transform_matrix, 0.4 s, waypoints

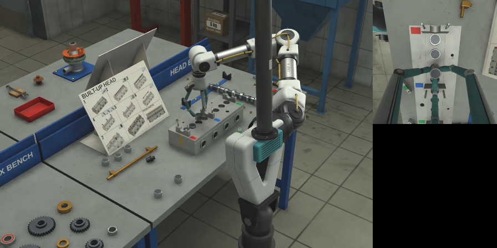R 545 -267 126, 0 0 -100, 91 -41 0, 26, tips 0 -17 199, 17 11 199, -18 11 199. Base. Camera -820 1219 1388, 58 -60 -54, -72 -69 -2
matrix: 0.411 0.911 0.003 0.545 0.911 -0.411 0.004 -0.267 0.005 0.001 -1.000 0.126; gripper: 0.026; thumb: 0.000 -0.017 0.199; index: 0.017 0.011 0.199; middle: -0.018 0.011 0.199
base: 0.000 0.000 0.000

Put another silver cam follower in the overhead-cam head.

matrix: 0.411 0.911 -0.004 0.544 0.911 -0.411 0.000 -0.266 -0.002 -0.003 -1.000 0.111; gripper: 0.012; thumb: 0.000 -0.004 0.195; index: 0.000 0.001 0.193; middle: -0.001 0.000 0.193
